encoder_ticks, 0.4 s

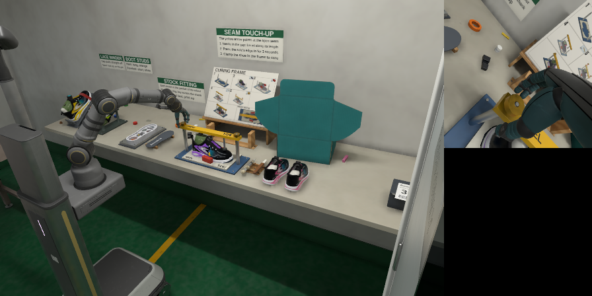R joints 52 29 35 85 2 39 -32, 560 -180 183, -1 -1 -100, 100 8 -1, 56, tips 13 5 104, 18 74 105, 4 74 105. Torso joints 501. Base. Camera -684 -1275 922, 72 49 -48, 53 -84 -7
2645,2376,2441,3010,2074,2490,1684,56,13,5,104,18,74,105,4,74,105,501,0,0,2048

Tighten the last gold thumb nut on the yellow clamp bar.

2550,2404,2389,2947,2020,2489,1794,56,13,5,104,17,73,105,4,74,105,501,0,0,2048
